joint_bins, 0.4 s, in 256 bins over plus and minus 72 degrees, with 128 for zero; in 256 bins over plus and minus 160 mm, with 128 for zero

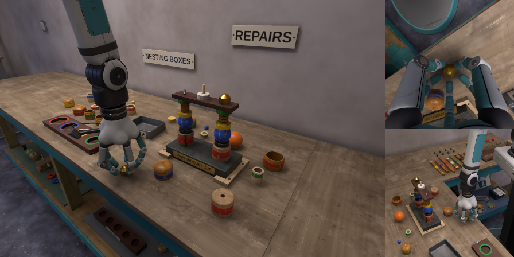R joints -16 36 135 1 9 -1, 391 97 30, 0 0 -100, 96 28 0, 43, tips 0 -30 146, 28 -9 146, 17 23 146, -17 23 146, -28 -9 146. Torso joints 786. Base. Camera 232 -396 387, 57 69 -45, 77 -64 -1

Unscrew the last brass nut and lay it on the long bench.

134 102 129 127 154 177 80 128 128 128 128 128 128 128 128 128 128 128 128 128 128 128 128 128 128 128
